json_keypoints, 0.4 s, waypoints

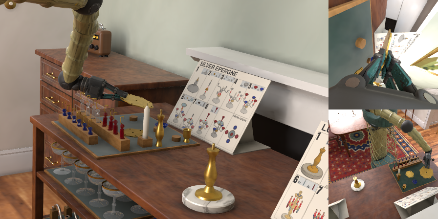R 871 1 110, 64 -74 -22, 15 -17 97, 4. Base. Camera -568 -1636 657, 69 67 -26, 71 -70 7
{"arm": {"points": [794.3, 89.3, 136.8, 868.9, 2.7, 98.3, 872.3, -1.3, 121.5]}, "base": [0.0, 0.0, 0.000]}

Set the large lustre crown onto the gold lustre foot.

{"arm": {"points": [760.3, 3.9, 250.6, 836.7, -86.3, 227.6, 838.2, -87.9, 247.7]}}
